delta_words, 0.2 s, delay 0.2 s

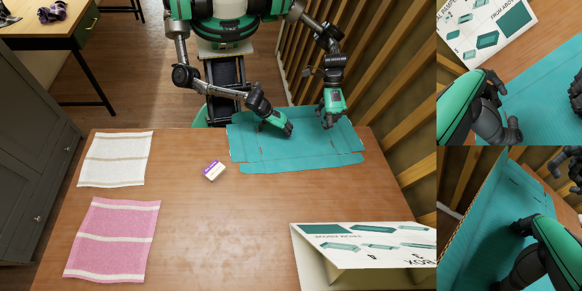R 240 758 575, 3 100 -1, 100 -3 -4, 96, tips 14 -10 122, 21 106 124, 4 106 126, -13 107 122, -28 104 102. L 398 664 541, -1 100 -6, -10 6 99, 24, tips 17 -20 106, 16 -75 108, 6 -44 74, -10 -40 66, -21 -39 60. Base. Camera 774, 0 84 55, 100 0 0

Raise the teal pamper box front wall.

R left 2 down 18 tipaway 1t504501500i500500500m499502500 L right 4 up 2 near 19 tipaway 1 open 1t500500501m500500500r500500500l501500500 B500500500
